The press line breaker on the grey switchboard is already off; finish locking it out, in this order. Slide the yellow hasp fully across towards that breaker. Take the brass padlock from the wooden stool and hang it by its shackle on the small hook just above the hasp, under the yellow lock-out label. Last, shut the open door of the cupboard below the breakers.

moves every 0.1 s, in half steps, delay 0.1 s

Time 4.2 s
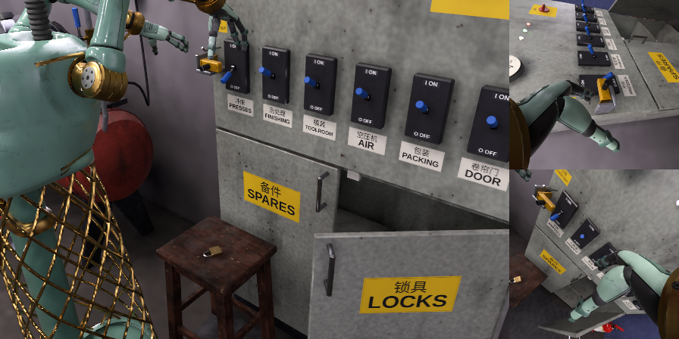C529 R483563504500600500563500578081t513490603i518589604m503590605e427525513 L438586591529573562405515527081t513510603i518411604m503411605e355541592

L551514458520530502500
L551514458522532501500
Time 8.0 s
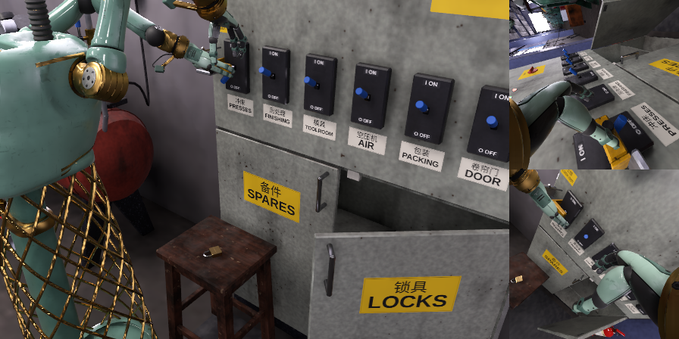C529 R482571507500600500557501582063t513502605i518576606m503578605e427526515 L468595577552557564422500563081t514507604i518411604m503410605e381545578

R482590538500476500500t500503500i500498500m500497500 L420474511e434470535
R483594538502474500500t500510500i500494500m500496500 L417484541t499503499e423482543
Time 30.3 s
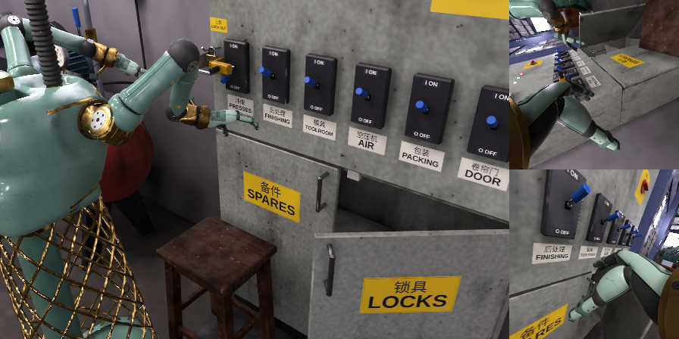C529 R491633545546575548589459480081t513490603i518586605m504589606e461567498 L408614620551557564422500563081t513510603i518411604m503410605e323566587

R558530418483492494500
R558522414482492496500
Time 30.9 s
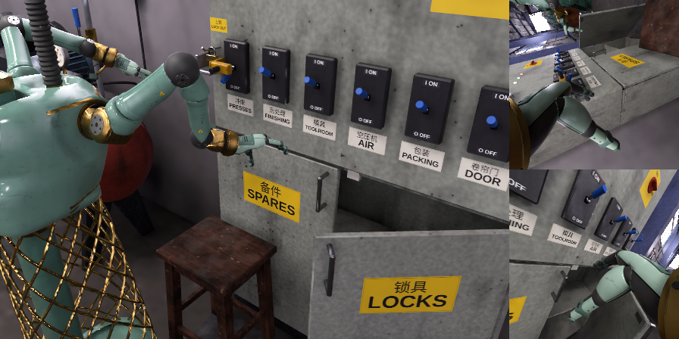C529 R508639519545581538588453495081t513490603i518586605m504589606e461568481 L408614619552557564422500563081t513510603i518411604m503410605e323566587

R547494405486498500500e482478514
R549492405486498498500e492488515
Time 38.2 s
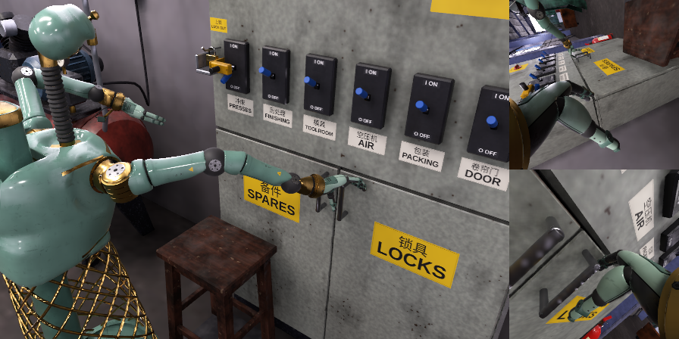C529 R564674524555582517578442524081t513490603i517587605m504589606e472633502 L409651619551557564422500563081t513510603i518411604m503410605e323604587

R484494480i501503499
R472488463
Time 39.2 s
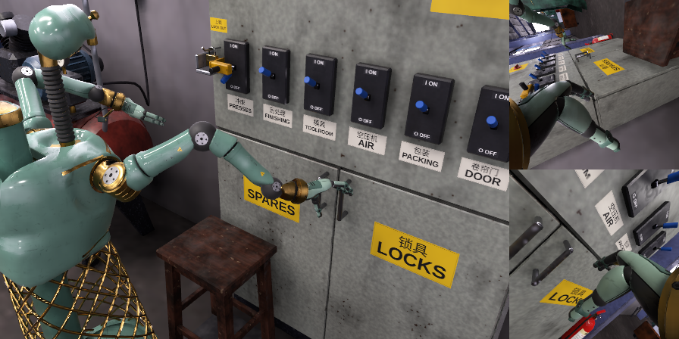C529 R551667508555581517578442524081t513490603i518585605m504589606e467613498 L409651619551557564422500563081t513510603i518411604m503410605e323604587

hold
R500502498
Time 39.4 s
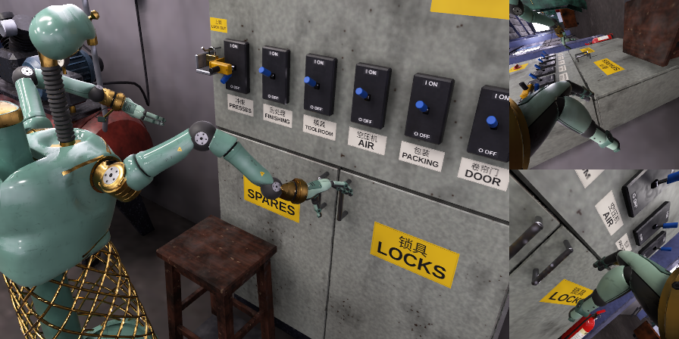C529 R551667508555582517578442524081t513490603i518585605m504589606e467613498 L409651619551557564422500563081t513510603i518411604m503410605e323604587

hold
hold
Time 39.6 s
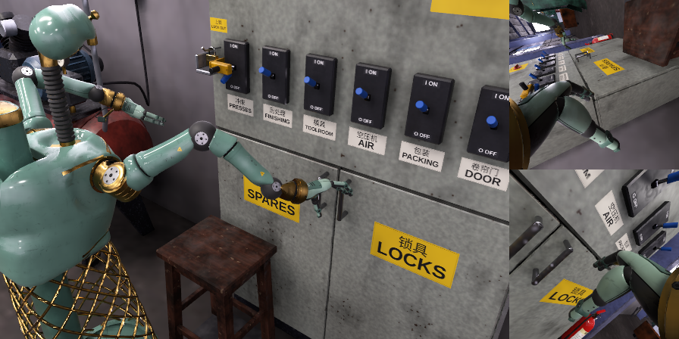C529 R551667508555582517578442524081t513490603i518585605m504589606e467613498 L409651619551557564422500563081t513510603i518411604m503410605e323604587

hold
hold
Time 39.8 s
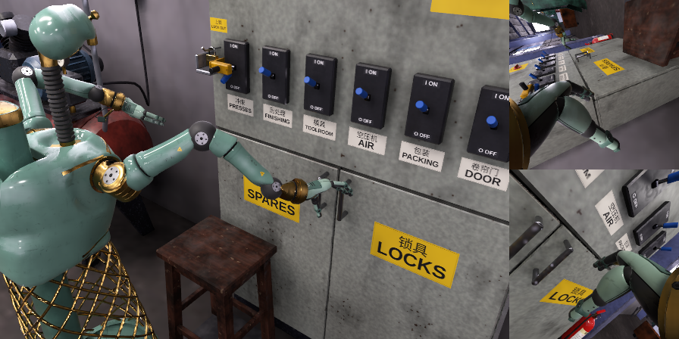C529 R551667508555582517578442524081t513490603i518585605m504589606e467613498 L409651619551557564422500563081t513510603i518411604m503410605e323604587

hold
hold
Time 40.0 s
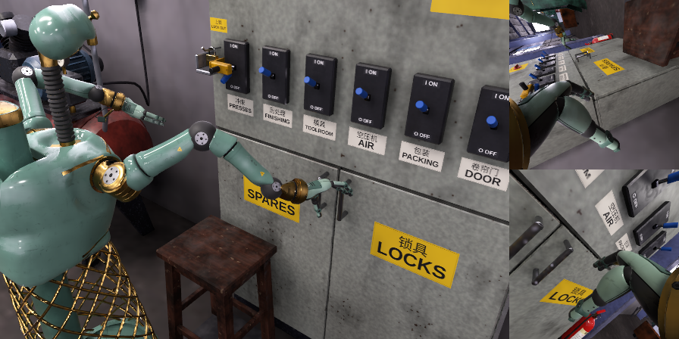C529 R551667508555582517578442524081t513490603i518585605m504589606e467613498 L409651619551557564422500563081t513510603i518411604m503410605e323604587

done
